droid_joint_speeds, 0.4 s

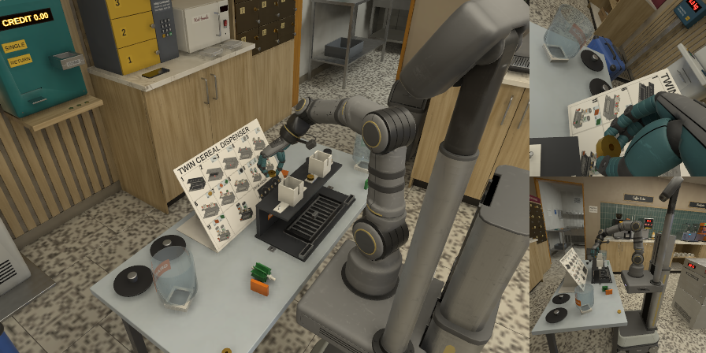R joints 19 1 -9 110 42 63 -91, 428 -72 249, 1 2 -100, 70 71 2, 17, tips 12 24 104, 20 54 105, 5 53 105. Torso joints 476. Base. Camera -108 693 887, 49 -66 -57, -81 -59 -1

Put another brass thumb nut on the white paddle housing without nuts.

[0.33, 0.22, -0.29, -0.08, 0.07, 0.21, -0.45, 0.98, 0.000, 0.000, 0.000, 0.000, 0.000, 0.000, 0.000, 0.000, 0.000, 0.000, 0.000, 0.000, 0.000]
